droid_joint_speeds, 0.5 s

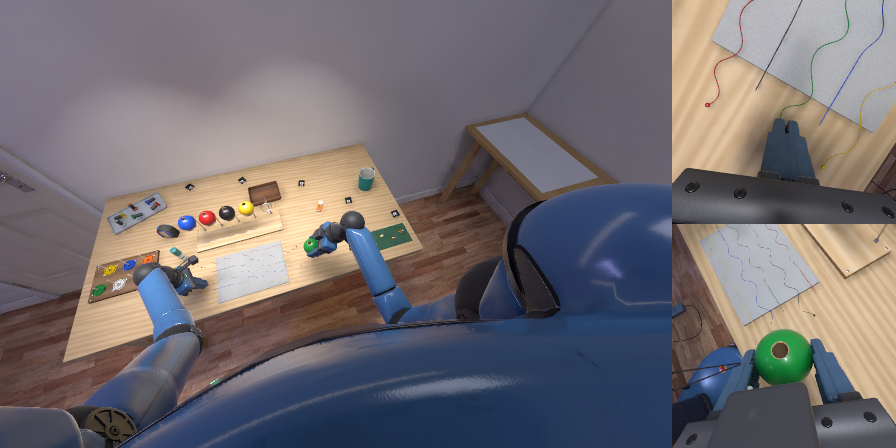R joints -6 -2 105 33 -84 -61, 472 -55 952, 23 57 -79, 93 -37 1, 59. L joints 30 23 55 15 -81 76, 514 397 819, 8 -25 -97, -95 -32 0, 2. Torso joints 793. Base. Camera 96 -21 1704, 50 -17 -85, -32 -95 0

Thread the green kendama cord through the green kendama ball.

[0.00, 0.00, 0.00, 0.00, 0.00, 0.00, 0.48, -0.09, -0.22, 0.66, 0.21, -0.42, 0.24, 1.00, 0.000, 0.000, 0.000, 0.000]
